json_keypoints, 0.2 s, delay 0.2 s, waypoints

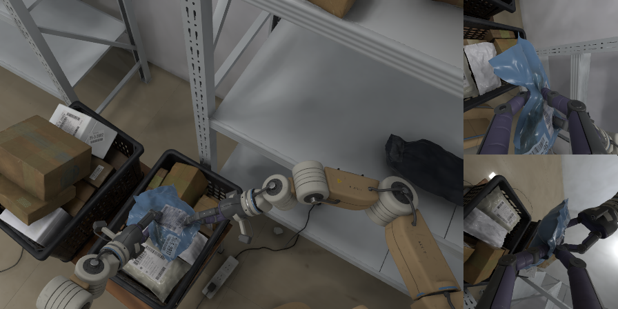R 475 97 554, 18 83 -53, 4 53 85, 0, tips 0 4 139, 0 17 150. L 519 180 556, 49 -64 -59, 31 -51 80, 0, tips 0 7 146, 0 -9 144. Camera 183 137 1536, 39 -18 -90, -37 -93 2
{"right": {"points": [453.0, -2.1, 616.9, 474.6, 92.2, 545.2, 475.4, 102.8, 562.1], "thumb": [0.0, 4.5, 138.5], "index": [0.0, 16.7, 150.4]}, "left": {"points": [460.2, 257.0, 626.8, 522.1, 175.0, 563.9, 515.9, 185.2, 547.8], "thumb": [0.0, 7.1, 146.0], "index": [0.0, -9.1, 143.7]}}

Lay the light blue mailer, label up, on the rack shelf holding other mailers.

{"right": {"points": [465.0, -81.4, 688.1, 485.6, 12.0, 614.9, 486.5, 23.1, 632.3], "thumb": [0.0, 14.8, 133.4], "index": [0.0, -26.0, 123.5]}, "left": {"points": [460.1, 185.5, 689.6, 523.6, 99.4, 634.4, 517.9, 108.5, 617.3], "thumb": [0.0, -15.2, 132.6], "index": [0.0, 19.5, 127.8]}}
